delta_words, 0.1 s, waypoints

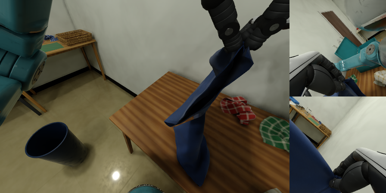R 380 155 436, -19 95 26, -53 -32 79, 0, tips 15 37 124, 21 49 125, 4 50 125. L 106 34 122, 39 92 -6, -91 39 16, 0, tips 14 -40 125, 21 -54 125, 5 -54 125. Base. Head -6 46. Camera 550, 0 72 70, 100 0 0

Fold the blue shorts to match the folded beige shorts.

R right 5 up 15 near 3 tipnear 1 tipright 1t504530486i497480490m501490495 L right 2 up 14 near 3 ccw 1 tipright 1t505469485i498519491m500510495 B500500500 E501500
